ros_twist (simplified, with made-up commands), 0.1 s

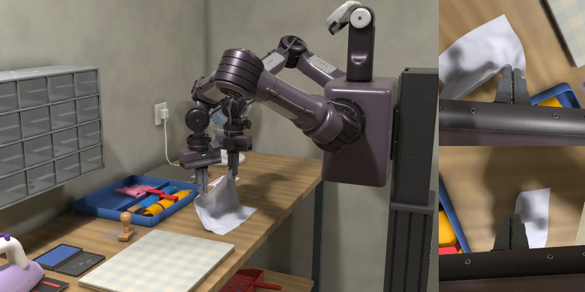R 430 9 936, -1 6 -100, -100 5 1, 2. L 442 212 940, -3 -5 -100, 65 76 -6, 2. Base. Camera -156 1450 1405, 39 -89 -24, -92 -40 -1

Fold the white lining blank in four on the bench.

right_twist: {linear: {x: 0.060, y: -0.001, z: -0.039}, angular: {x: -0.05, y: -0.01, z: 0.01}}
right_gripper: {position: 0.000}
left_twist: {linear: {x: 0.060, y: -0.002, z: -0.035}, angular: {x: 0.03, y: -0.06, z: -0.09}}
left_gripper: {position: 0.003}
cmd_vel: {linear: {x: 0.000, y: 0.000}, angular: {z: 0.00}}
